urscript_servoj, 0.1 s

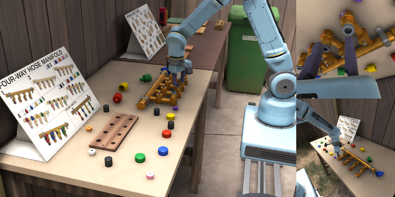R joints -8 21 -4 118 -10 47 20, 485 33 108, 1 0 -100, 50 86 0, 40. Torso joints 493. Camera 204 1311 662, 27 -86 -44, -95 -30 0
servoj([-0.1365, 0.3728, -0.0719, 2.0508, -0.1805, 0.8269, 0.3555])
rq_move(112)
set_torso([0.493])

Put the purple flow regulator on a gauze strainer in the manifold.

servoj([-0.2282, 0.4226, -0.0642, 2.0606, -0.1605, 0.7574, 0.6132])
